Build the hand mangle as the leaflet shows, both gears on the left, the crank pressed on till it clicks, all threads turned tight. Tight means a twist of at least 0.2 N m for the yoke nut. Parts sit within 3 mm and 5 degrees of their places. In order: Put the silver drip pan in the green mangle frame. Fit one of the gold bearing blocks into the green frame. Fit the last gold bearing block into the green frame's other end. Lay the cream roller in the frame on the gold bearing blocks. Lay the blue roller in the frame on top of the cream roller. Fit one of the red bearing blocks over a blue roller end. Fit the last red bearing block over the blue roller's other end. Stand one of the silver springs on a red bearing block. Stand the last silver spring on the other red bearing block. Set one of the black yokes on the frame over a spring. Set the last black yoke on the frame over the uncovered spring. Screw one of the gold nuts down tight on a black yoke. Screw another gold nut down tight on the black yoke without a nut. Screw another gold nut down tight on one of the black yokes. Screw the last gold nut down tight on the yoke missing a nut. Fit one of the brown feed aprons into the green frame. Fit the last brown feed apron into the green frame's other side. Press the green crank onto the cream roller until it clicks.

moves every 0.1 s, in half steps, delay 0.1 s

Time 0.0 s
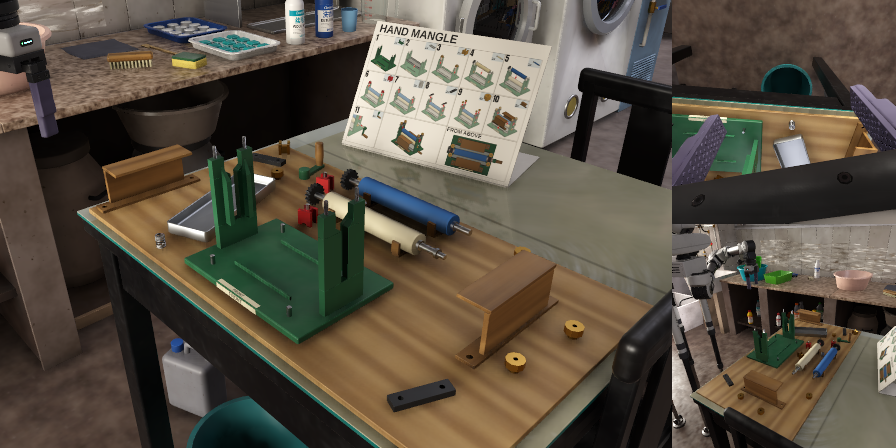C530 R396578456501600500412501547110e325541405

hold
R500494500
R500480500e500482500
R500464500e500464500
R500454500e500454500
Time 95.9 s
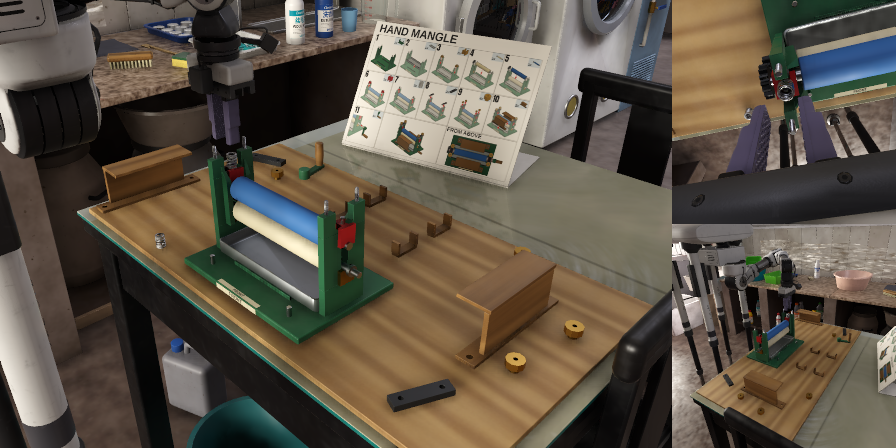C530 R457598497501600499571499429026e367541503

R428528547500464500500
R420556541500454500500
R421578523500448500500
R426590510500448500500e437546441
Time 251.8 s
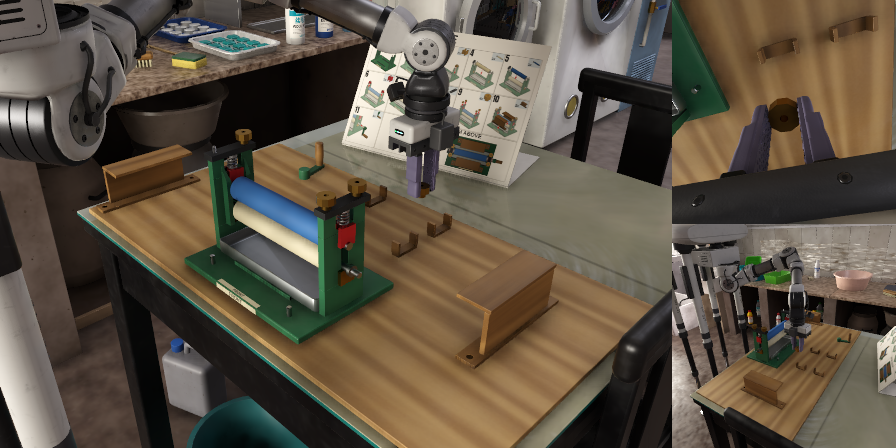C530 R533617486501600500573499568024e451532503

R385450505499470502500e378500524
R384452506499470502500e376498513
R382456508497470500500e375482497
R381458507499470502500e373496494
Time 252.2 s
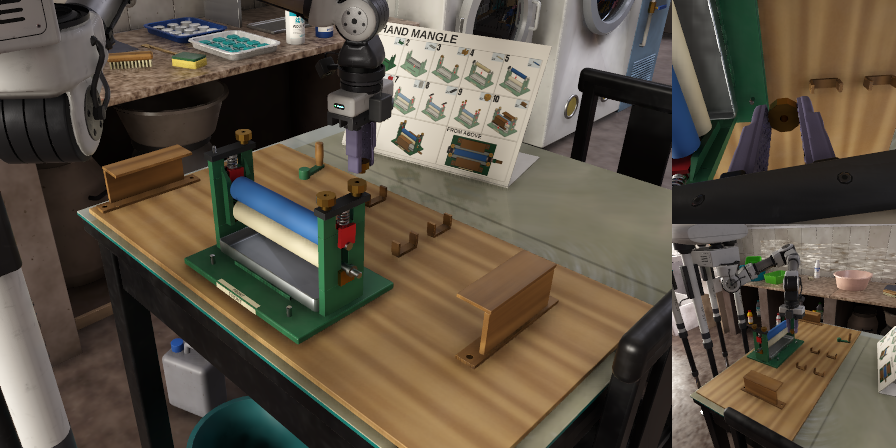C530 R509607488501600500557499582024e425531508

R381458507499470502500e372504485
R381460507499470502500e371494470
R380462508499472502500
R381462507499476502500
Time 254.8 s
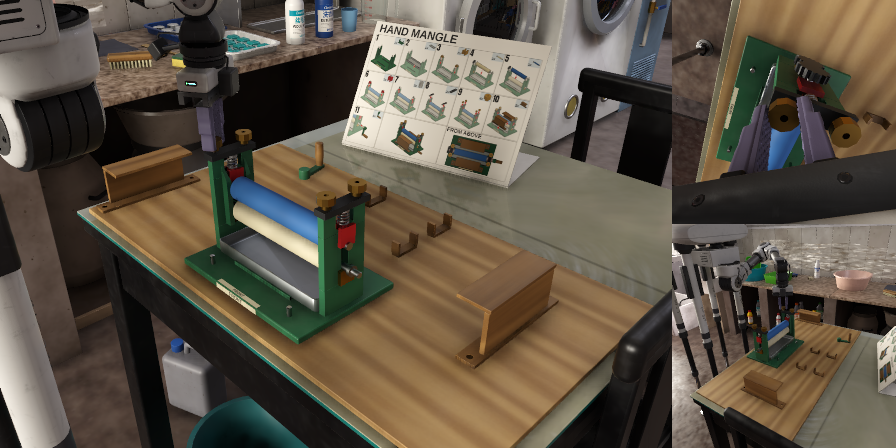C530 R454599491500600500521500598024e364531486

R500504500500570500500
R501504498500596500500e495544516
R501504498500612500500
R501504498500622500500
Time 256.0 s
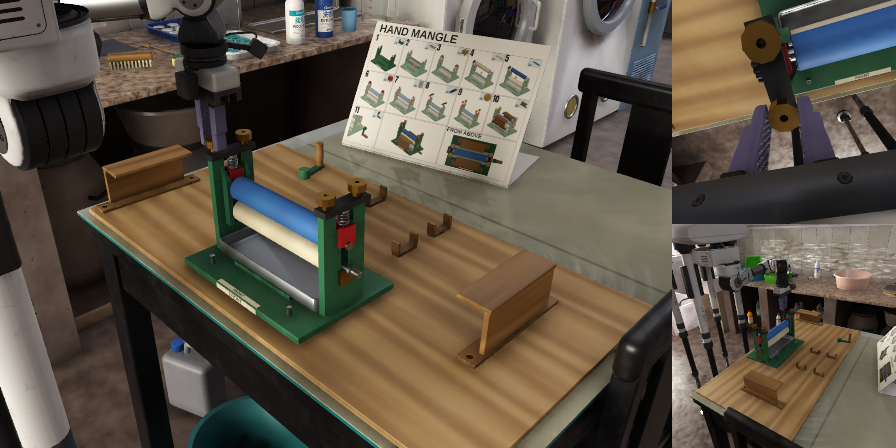C530 R454600491500600501558500419024e364554493

R500502500502624501500
R500502500502622501500e503496500
R500500500502622501500
R500500500502622501500e503508502
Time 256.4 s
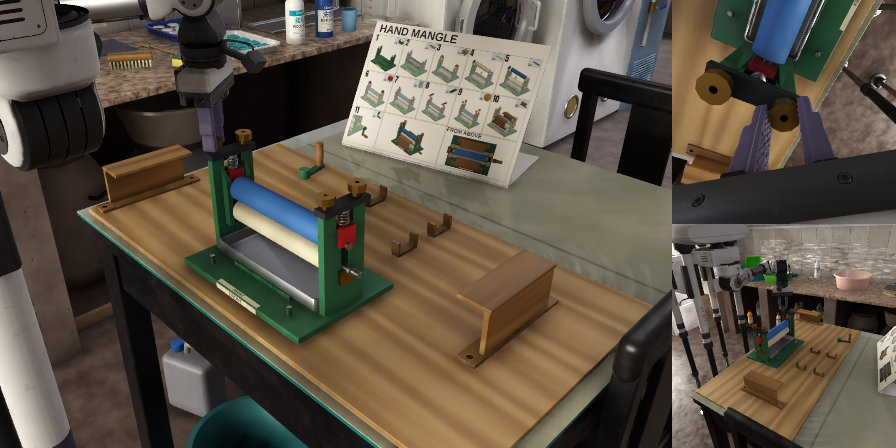C530 R454600491501600501473501404024e364555493

R500500500502622501500e501492498
R500500500502622501500
R502500501502624501500e503502502
R502500501502624501500e500494500
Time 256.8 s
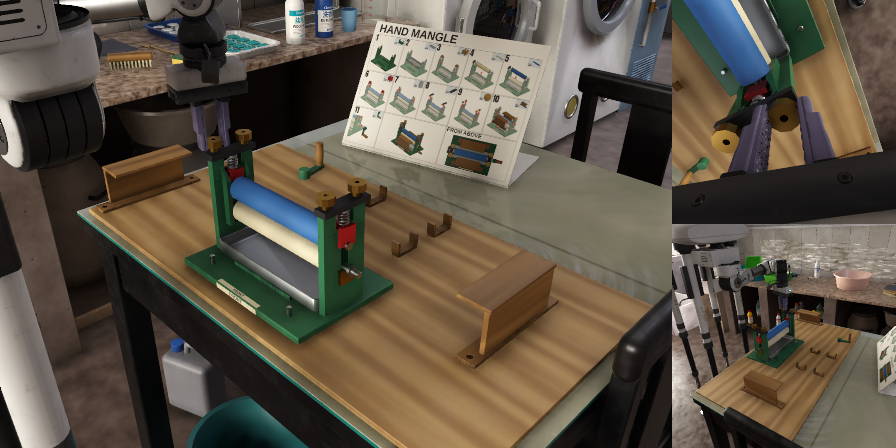C530 R454600491501600500408501461024e364555493

R502500501502622501500
R502500501502622501500e502502501
R502500501500620500500e497490498
R502500501500604500500
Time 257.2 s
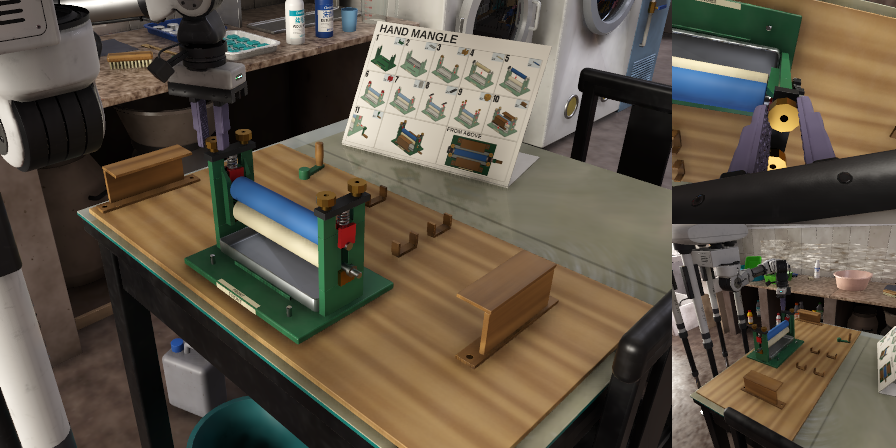C530 R453600491501600500412500548024e364556493

R502500501502584501500
R503500500500550500500
hold
hold
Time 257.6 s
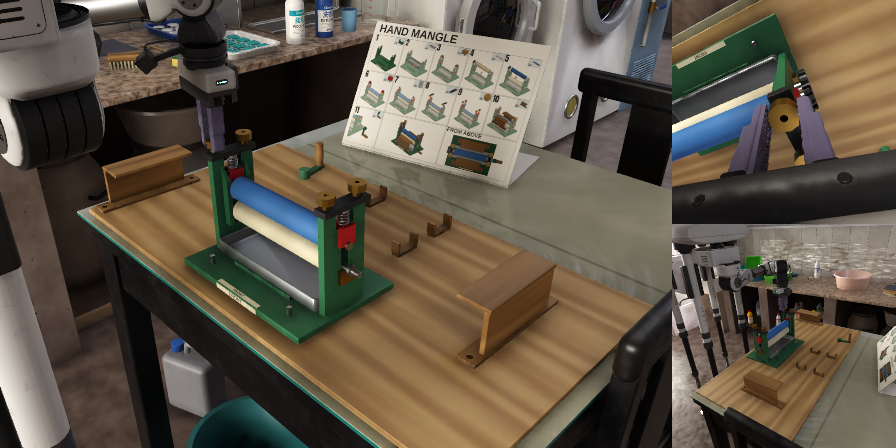C530 R453600491501600500446500584024e364557493

R502500501500500500500
hold
hold
R503500500500498500511
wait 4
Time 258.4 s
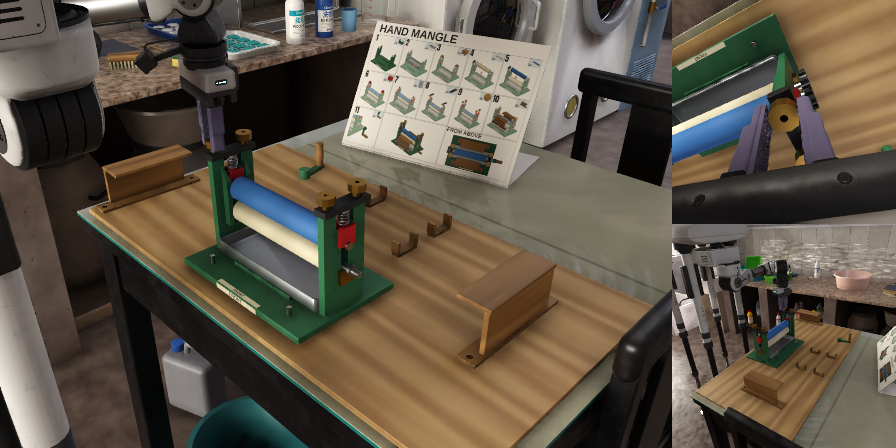C530 R454600491501600500446500584027e365557494

hold
R499500502500494500500
R500500500500468500500
R500500500500436500500
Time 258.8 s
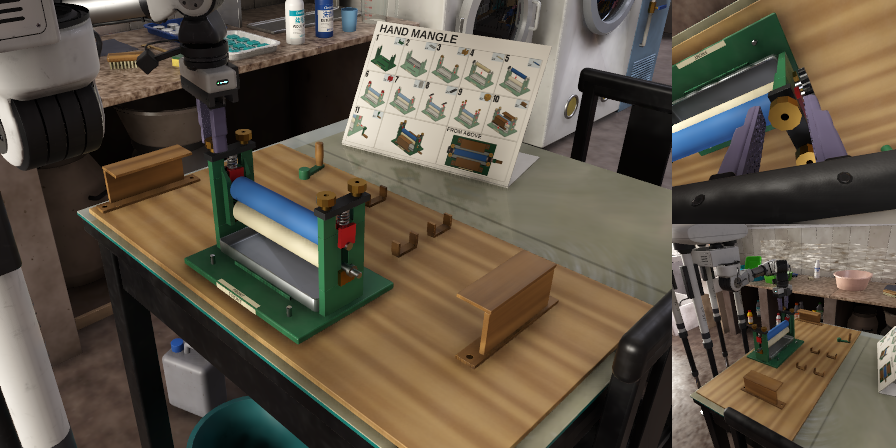C530 R454600491501600500445500583035e365557494

R498500499500406500500
R498500499500388500500
R500500500501380498500e495452486
R499500502501378498500
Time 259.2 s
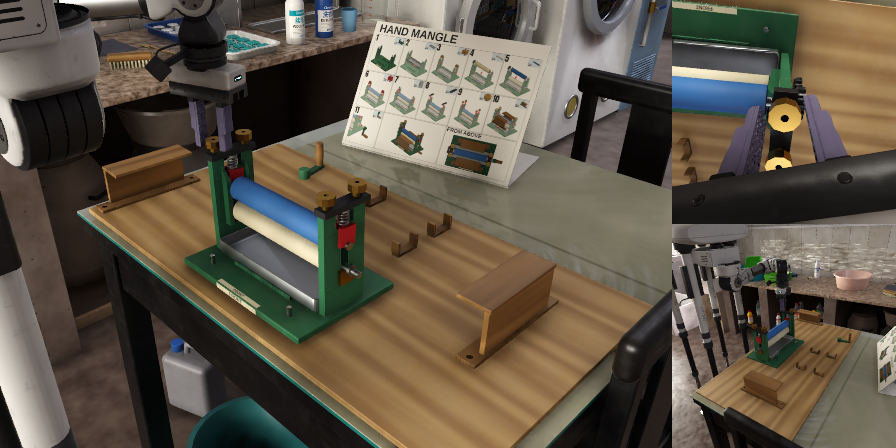C530 R454600491500600500407500536035e364552492

R500500500500378500500
R500498500498378499500
R500498500498378499500
R497500500498376499500
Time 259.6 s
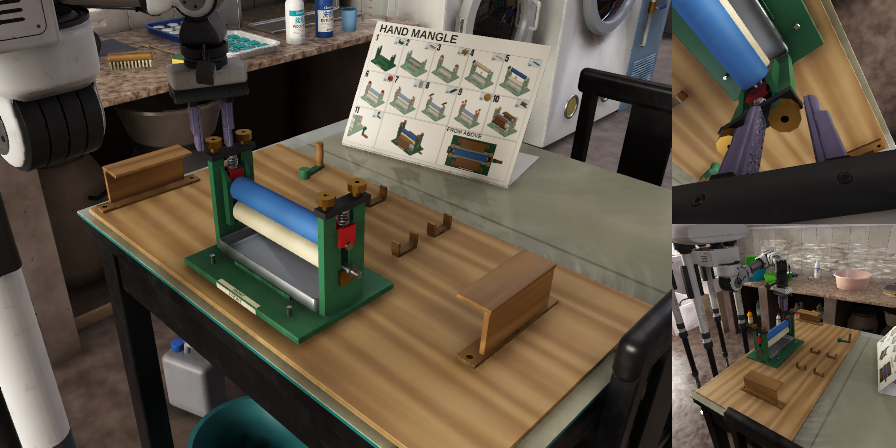C530 R454600491500600501413500450035e364542490

R498500499500378500500
R500500500500378500500e502472491
R500500500500378500500e501488496
R500500500501378498500e500504500
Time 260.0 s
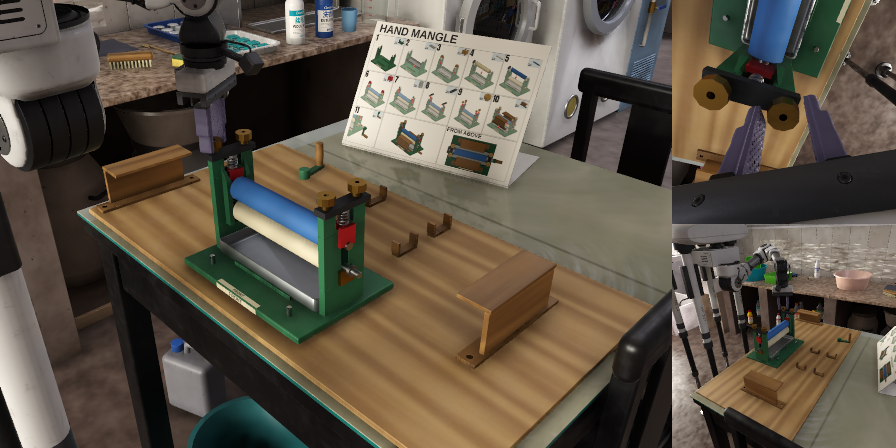C530 R454600491500600501485500401035e364533487

R500500500500378500500e500502500
R500500500500378500500e499504502
R500500500500378500500e500500500
R500500500501378498500e500504500
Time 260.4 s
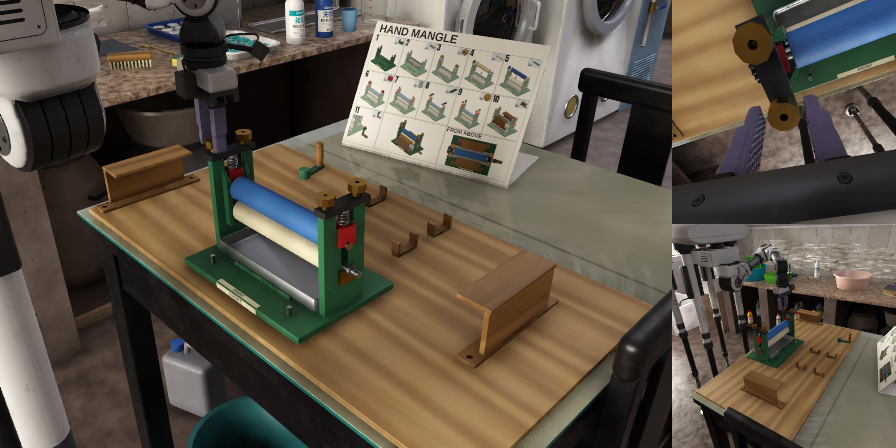C530 R454600491500600500568500426035e364533487

R500500500500378500500e500500500
R500500500500378500500e501492498
R500500500500378500500e498498499
R500500500500378500500e501496498
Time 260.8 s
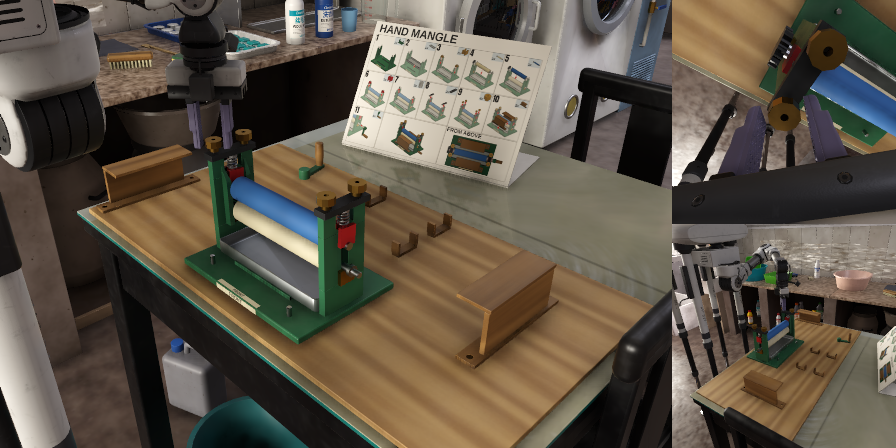C530 R454600491500600500600500506035e364533487

R500500500500378500500e499506502
R500498500500380500500
R500500500500394500500
R500500500500416500500
